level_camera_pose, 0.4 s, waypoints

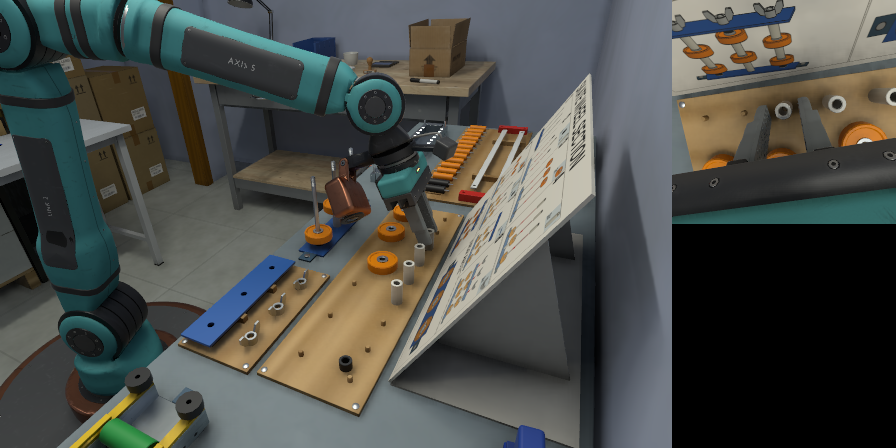R 126 367 604, 35 92 -15, -40 0 -92, 31. Camera 397, -3 49 87, 100 6 0
R531592401535592485460500408031

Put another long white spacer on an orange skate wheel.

R531591401534593485460500408008
